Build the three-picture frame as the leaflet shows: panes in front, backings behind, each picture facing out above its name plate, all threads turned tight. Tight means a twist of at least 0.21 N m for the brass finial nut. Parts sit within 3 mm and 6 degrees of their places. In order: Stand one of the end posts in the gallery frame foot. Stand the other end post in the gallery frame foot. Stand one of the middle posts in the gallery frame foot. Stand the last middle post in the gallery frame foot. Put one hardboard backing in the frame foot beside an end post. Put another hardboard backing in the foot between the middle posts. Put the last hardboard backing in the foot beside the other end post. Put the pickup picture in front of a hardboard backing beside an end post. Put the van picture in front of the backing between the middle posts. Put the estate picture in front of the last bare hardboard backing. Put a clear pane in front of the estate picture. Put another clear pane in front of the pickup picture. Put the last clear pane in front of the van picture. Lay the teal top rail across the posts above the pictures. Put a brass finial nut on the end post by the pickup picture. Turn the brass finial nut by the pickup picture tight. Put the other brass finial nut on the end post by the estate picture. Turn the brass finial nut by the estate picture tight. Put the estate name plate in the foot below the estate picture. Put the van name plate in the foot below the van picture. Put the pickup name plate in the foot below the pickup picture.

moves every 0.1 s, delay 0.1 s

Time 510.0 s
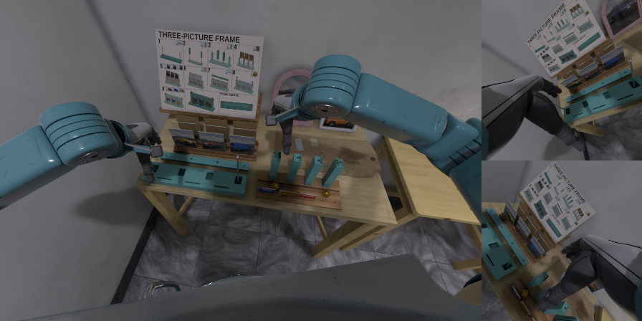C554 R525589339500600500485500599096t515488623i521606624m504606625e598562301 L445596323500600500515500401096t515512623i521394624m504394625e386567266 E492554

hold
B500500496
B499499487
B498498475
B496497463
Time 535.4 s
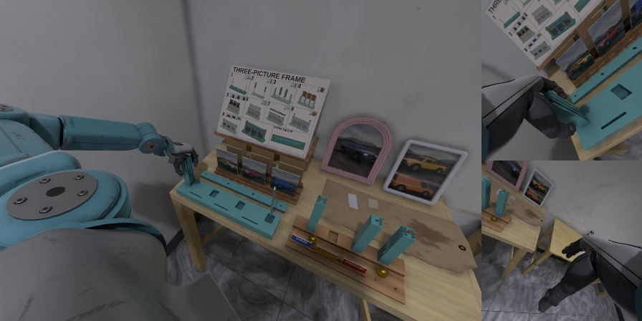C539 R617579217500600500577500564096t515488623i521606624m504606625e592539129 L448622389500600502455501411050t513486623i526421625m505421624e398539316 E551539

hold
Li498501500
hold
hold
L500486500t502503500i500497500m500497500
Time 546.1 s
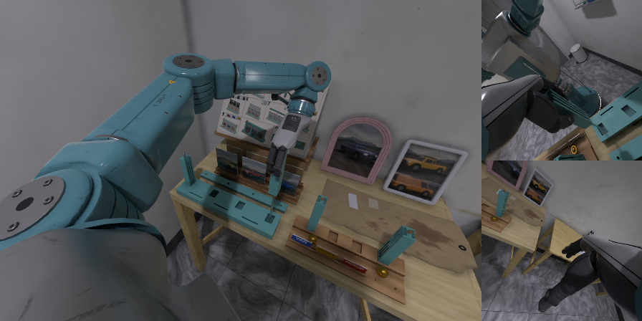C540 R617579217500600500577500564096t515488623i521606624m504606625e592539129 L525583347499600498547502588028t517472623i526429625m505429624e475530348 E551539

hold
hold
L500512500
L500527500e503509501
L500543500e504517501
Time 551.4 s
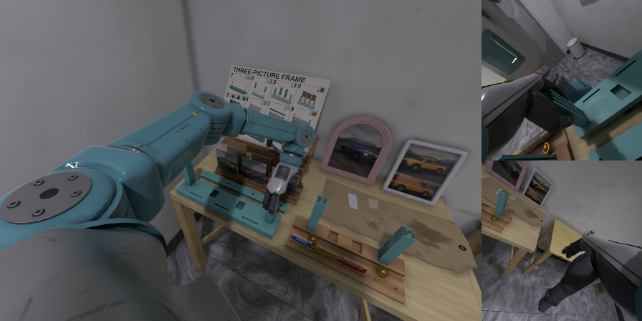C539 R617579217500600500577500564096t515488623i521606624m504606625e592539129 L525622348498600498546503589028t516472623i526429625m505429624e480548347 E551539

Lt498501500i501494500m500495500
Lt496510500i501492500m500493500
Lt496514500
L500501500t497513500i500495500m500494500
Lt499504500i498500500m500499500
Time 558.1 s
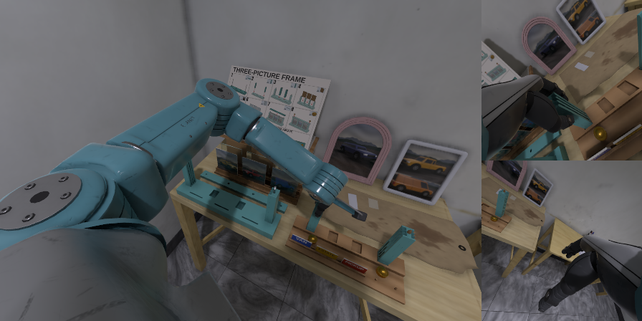C539 R617579217500600500577500564096t515488623i521606624m504606625e592539129 L559620341500600500451500413028t516473624i526430625m505430624e485542346 E551539

L487467511
L474469522e464481508
L461480532500499500500e452487508
L454493537e444496506
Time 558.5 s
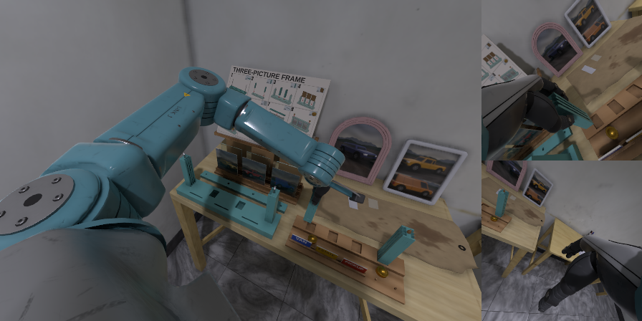C539 R617579217500600500577500564096t515488623i521606624m504606625e592539129 L554608345500600500451500413028t516473624i526430625m505430624e476536349 E551539

L450500538500499501500e442503502
L449500537e443504497
L448500534500499502500
L446501532500499503500
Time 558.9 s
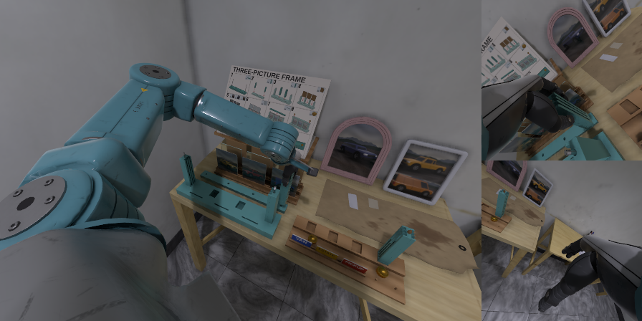C540 R617579217500600500577500564096t515488623i521606624m504606625e592539128 L534606361500600500452500412028t516473624i526430625m505430624e452536349 E551539

L445502530500500504500
L445501530500500504500
L445500529501500504500
L445500527501500504500
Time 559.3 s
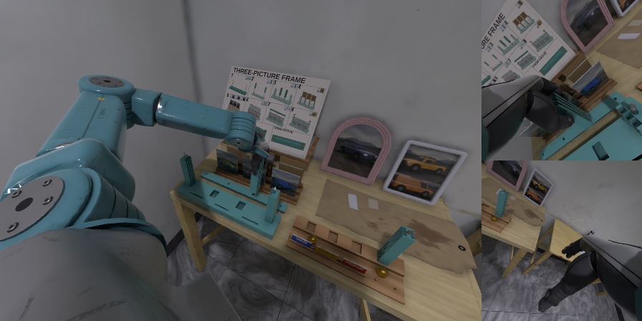C540 R617580217500600500577500564096t515488623i521606624m504606625e592539129 L511607374495600500452498412028t516473624i526430625m505430624e430539344 E551539

L444502517500500505500e461513475
L445505505500499505500e462515471
L455507491e466515471
L468508482500500503500e475511476
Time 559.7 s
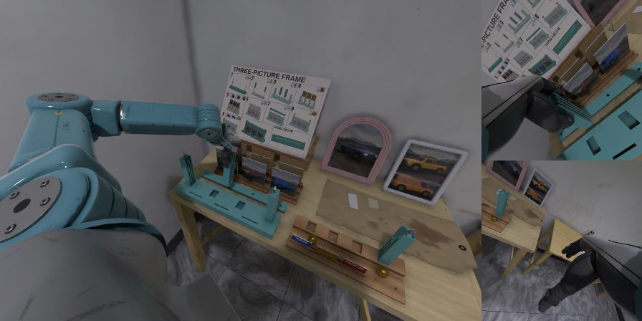C540 R617579217500600500577500564096t515488623i521606624m504606625e592539128 L487607381489599500453495412028t516473624i526430625m505430624e413544333 E551539

L482511484
L492512492
L497508497
L499503499
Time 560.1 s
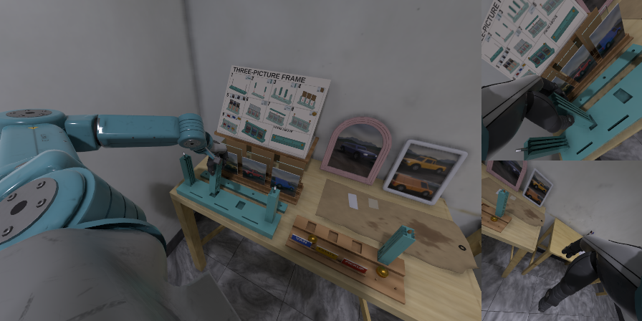C539 R617579217500600500577500564096t515488623i521606624m504606625e592539129 L477612375486599500453494412028t516473624i526430625m505430624e406547326 E551539

hold
hold
hold
L500501500
L500503500499498501500
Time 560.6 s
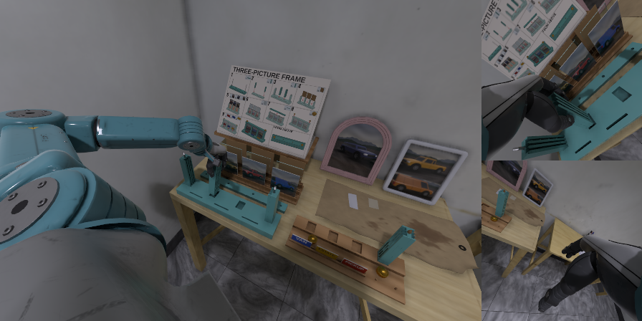C540 R617579217500600500577500564096t515488623i521606624m504606625e592539129 L477613375486599500453494412028t516473624i526430625m505430624e406547326 E551539

L501505501
L501505501499499501500
L500505500
L501503500
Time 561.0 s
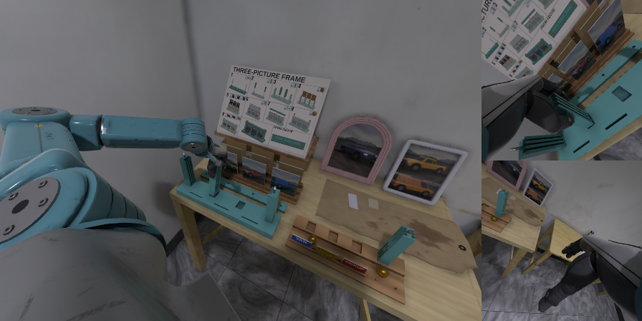C540 R617579217500600500577500564096t515488623i521606624m504606625e592539129 L477614375485599499455492411028t516473624i526430625m505430624e407547327 E551539

L503501501
L504500501
L504500501
L502501501
